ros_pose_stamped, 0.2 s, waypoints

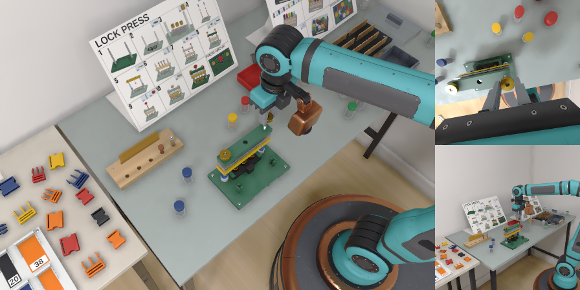R 467 -43 181, 0 0 -100, -35 -94 0, 28. Camera 304 525 949, 26 -47 -84, -88 -48 0
pose: {position: {x: 0.4669, y: -0.0427, z: 0.1805}, orientation: {x: 0.984, y: -0.179, z: 0.000, w: 0.001}}
gripper: {position: 0.0281}

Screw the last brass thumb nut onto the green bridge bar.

pose: {position: {x: 0.4703, y: -0.0380, z: 0.1768}, orientation: {x: 0.985, y: -0.172, z: 0.000, w: -0.002}}
gripper: {position: 0.0181}
